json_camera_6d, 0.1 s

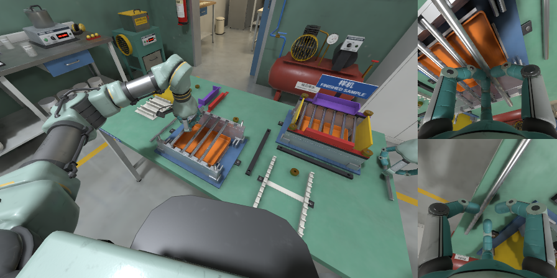R 671 116 574, 0 66 75, -86 -38 33, 30, tips 0 -23 132, 20 11 133, -20 12 132. L -79 -53 633, 6 59 81, -85 -39 34, 6, tips 0 15 131, 6 -7 131, -6 -7 130. Base. Camera 1333, 0 -66 -75
{"right": {"position": [0.671, 0.116, 0.574], "rotation": [-0.506, 0.646, -0.572, -0.863, -0.380, 0.334], "gripper": 0.030, "thumb": [0.000, -0.023, 0.132], "index": [0.020, 0.011, 0.133], "middle": [-0.020, 0.012, 0.132]}, "left": {"position": [-0.079, -0.053, 0.633], "rotation": [-0.517, 0.709, -0.479, -0.854, -0.391, 0.342], "gripper": 0.006, "thumb": [0.000, 0.015, 0.131], "index": [0.006, -0.007, 0.131], "middle": [-0.006, -0.007, 0.130]}, "base": [0.000, 0.000, 0.000]}

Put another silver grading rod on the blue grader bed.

{"right": {"position": [0.669, 0.114, 0.574], "rotation": [-0.506, 0.646, -0.572, -0.863, -0.380, 0.334], "gripper": 0.030, "thumb": [0.000, -0.023, 0.132], "index": [0.019, 0.012, 0.133], "middle": [-0.020, 0.012, 0.132]}, "left": {"position": [-0.080, -0.053, 0.634], "rotation": [-0.517, 0.709, -0.479, -0.854, -0.392, 0.342], "gripper": 0.000, "thumb": [0.000, 0.006, 0.126], "index": [-0.001, 0.001, 0.123], "middle": [0.001, 0.001, 0.122]}, "base": [0.000, 0.000, 0.000]}
